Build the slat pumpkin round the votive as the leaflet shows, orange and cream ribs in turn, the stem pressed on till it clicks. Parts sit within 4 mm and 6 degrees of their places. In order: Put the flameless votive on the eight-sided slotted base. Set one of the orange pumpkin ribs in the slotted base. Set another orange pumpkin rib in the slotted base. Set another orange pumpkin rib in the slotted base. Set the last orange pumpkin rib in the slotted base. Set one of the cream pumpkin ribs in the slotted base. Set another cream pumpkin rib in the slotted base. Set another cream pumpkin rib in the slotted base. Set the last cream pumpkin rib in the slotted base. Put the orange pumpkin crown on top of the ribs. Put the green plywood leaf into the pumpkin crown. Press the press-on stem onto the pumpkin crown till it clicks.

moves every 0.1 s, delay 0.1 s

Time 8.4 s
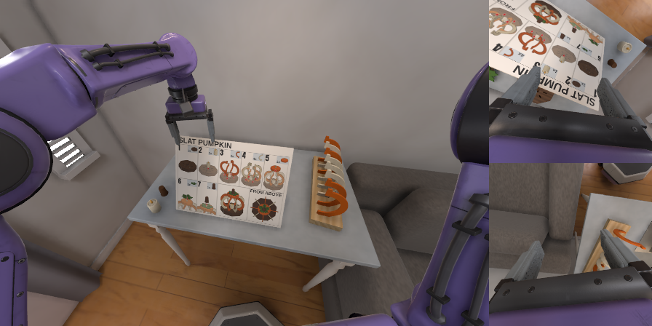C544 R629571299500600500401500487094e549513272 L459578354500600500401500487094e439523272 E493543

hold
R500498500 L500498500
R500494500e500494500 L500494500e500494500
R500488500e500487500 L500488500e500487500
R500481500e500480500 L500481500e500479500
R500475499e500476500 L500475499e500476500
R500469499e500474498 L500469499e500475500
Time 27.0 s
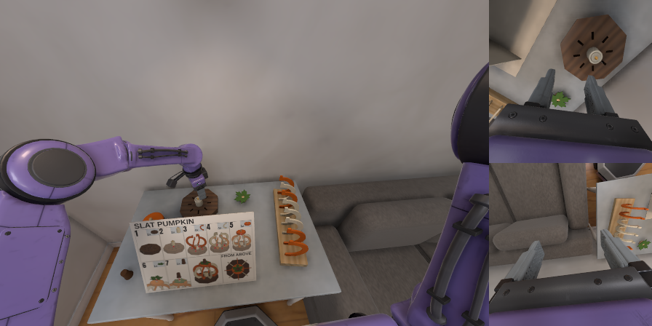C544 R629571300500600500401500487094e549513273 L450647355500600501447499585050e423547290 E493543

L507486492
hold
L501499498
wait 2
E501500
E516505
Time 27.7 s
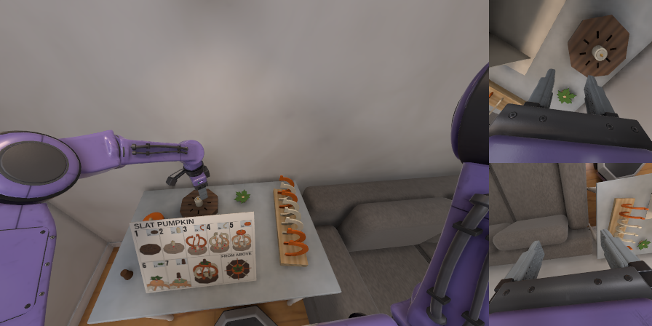C544 R629571299500600500401500487094e549513272 L452642352500600500448500586050e423542287 E493543

E544515
E579528
E610539
E629546
E632546
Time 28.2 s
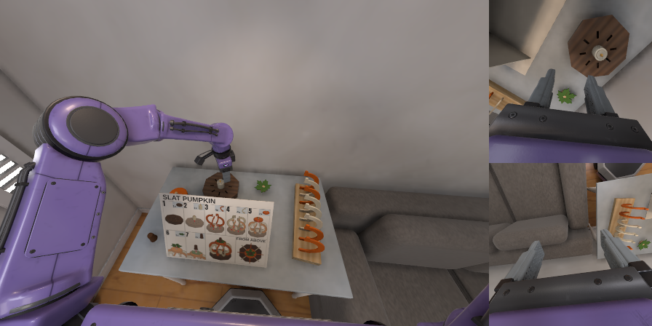C549 R642569266500600500401500512094e558511259 L484640360500600500471500596050e439540305 E507548

E617541
E585530
hold
hold
hold
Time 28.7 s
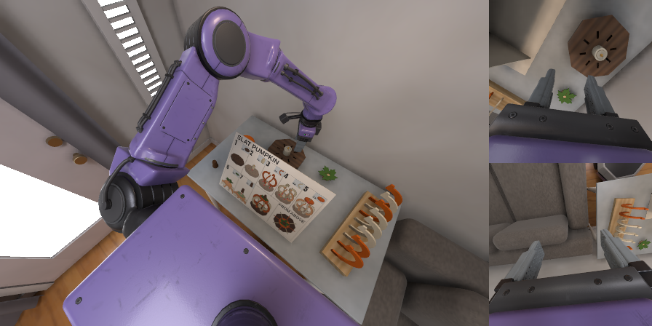C560 R640565187500600500422500562094e565508225 L554636350500600500525500597050e487537326 E538560

hold
hold
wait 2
B500500497
B501500487
B503500471
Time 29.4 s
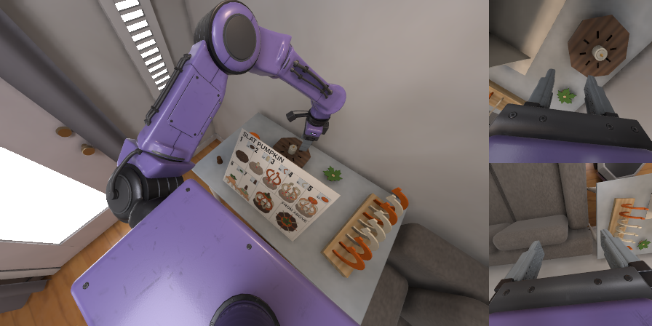C560 R638565183500600500423500564094e565507223 L557636349500600500528500596050e490536327 E540560

R500500498 L502500499 B505500454
L503500499500501501500 B506500441
B506500431
R501501498 B507500426
R499500498 L500499498 B507499425
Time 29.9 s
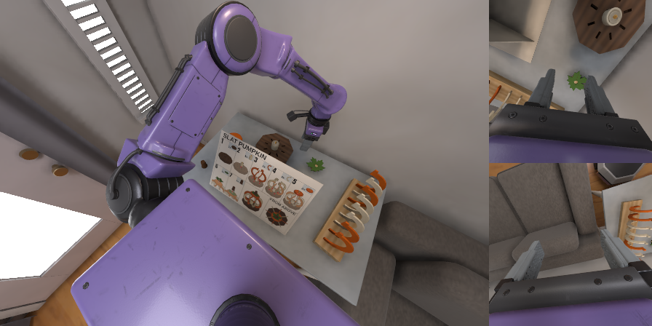C560 R638565183500600500423500564094e564507223 L558636349500600500529500596050e490537326 E540560

B507500429
B506500436
B505500448
L499500501 B504500462
R499499501 L498500501 B502500479
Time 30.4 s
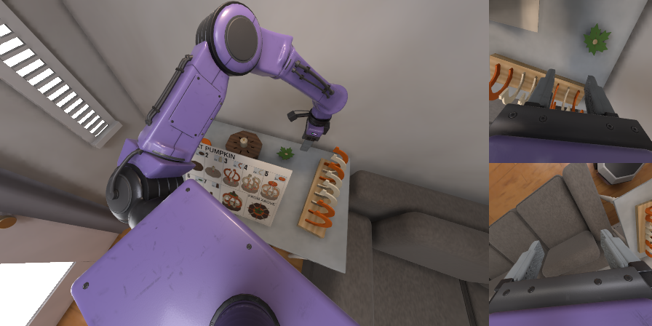C560 R638565183500600500423500564094e564507223 L558636348499600500529500596050e490537327 E540560

R499499502 B505500491
R499499503 L497500502 B515500493
B527500488
B530500485
L504504503 B522500489
